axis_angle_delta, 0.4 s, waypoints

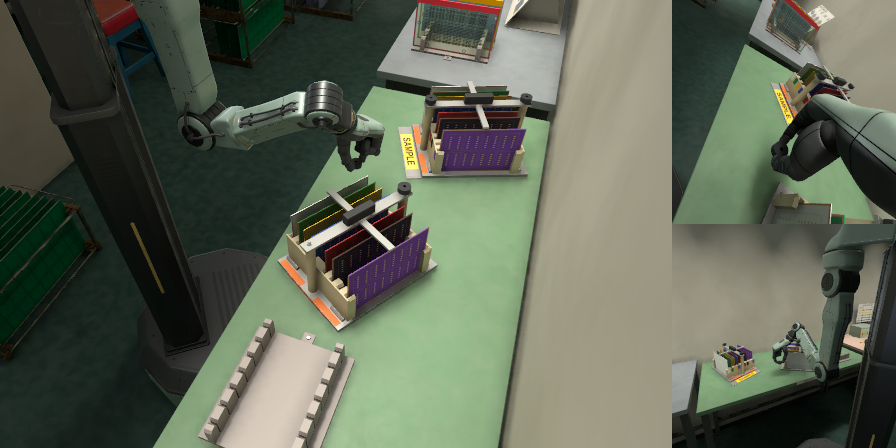R 421 -148 115, 1 0 -100, 88 48 0, 11, tips 20 35 148, 21 76 150, 8 54 76, -13 51 67. Base. Camera 91 -1026 901, 20 65 -73, 95 -31 -1

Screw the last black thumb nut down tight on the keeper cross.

position: -4.4 -6.2 6.3; rotation: 0.02 0.01 -1.00 18.2; gripper: 0.0; thumb: 0.1 0.9 -0.2; index: 0.1 -0.9 -0.2; middle: 0.0 0.0 0.0; ring: 0.0 0.0 0.0
base: 0.0 0.0 0.0
